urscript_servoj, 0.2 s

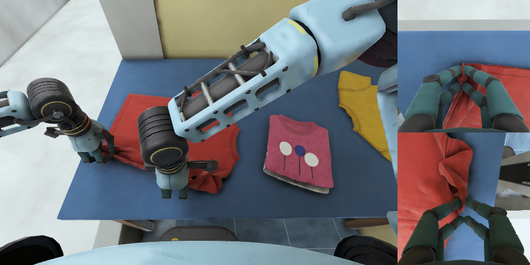R joints 122 0 -111 119 112 -59 -73, 260 54 45, 0 0 -100, -100 1 0, 3, tips 18 -9 130, 19 10 130, -19 7 129, -19 -7 129. L joints 112 78 -121 132 -93 80 52, 356 281 19, 0 0 -100, 100 -1 0, 0, tips 19 6 132, 19 -10 132, -19 -11 131, -19 4 131. Torso joints 590. Base. Head 0 56. Camera 124 2 478, 56 0 -83, 0 -100 0
servoj([2.1272, -0.0037, -1.9324, 2.0699, 1.9488, -1.0285, -1.2720]) # right
rq_move(248) # right
set_thumb([0.018, -0.009, 0.130]) # right
set_index([0.019, 0.010, 0.130]) # right
set_middle([-0.019, 0.007, 0.129]) # right
set_ring([-0.019, -0.007, 0.129]) # right
servoj([1.9612, 1.3648, -2.1203, 2.2974, -1.6228, 1.3948, 0.9102]) # left
rq_move(255) # left
set_thumb([0.019, 0.006, 0.132]) # left
set_index([0.019, -0.010, 0.132]) # left
set_middle([-0.019, -0.011, 0.131]) # left
set_ring([-0.019, 0.004, 0.131]) # left
set_torso([0.590])
set_base([0.000, 0.000, 0.0000])
set_head([-0.0002, 0.9785])

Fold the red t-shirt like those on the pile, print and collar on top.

servoj([2.1266, -0.0078, -1.9332, 2.0740, 1.9455, -1.0250, -1.2636]) # right
rq_move(174) # right
set_thumb([0.019, -0.027, 0.131]) # right
set_index([0.019, 0.027, 0.131]) # right
set_middle([-0.019, 0.023, 0.131]) # right
set_ring([-0.019, -0.023, 0.131]) # right
servoj([1.9605, 1.3645, -2.1209, 2.2968, -1.6240, 1.3942, 0.9105]) # left
set_thumb([0.019, -0.024, 0.111]) # left
set_index([0.019, 0.033, 0.098]) # left
set_middle([-0.019, 0.029, 0.101]) # left
set_ring([-0.019, -0.034, 0.099]) # left
set_base([0.000, 0.000, 0.0002])
